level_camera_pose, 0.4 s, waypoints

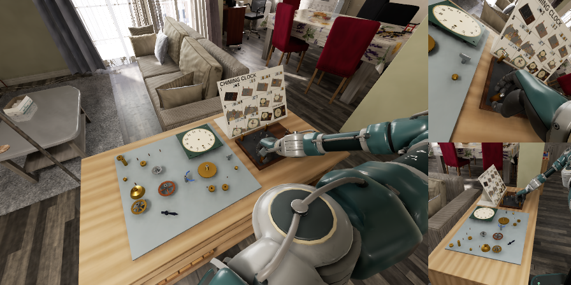R 215 588 453, -3 100 2, -26 -3 97, 24, tips 15 27 124, 24 67 125, 6 66 125, -10 41 64, -21 39 58. Base. Head -49 47. Camera 649, 0 73 68, 100 0 0
R554647363497600502474497597024t500500500i500500500m500500500r500500500l500500500 B500500500 E500500

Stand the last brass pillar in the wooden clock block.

R553641363497600502474497597029t500497500i500503500m500503500l500500501 E501500
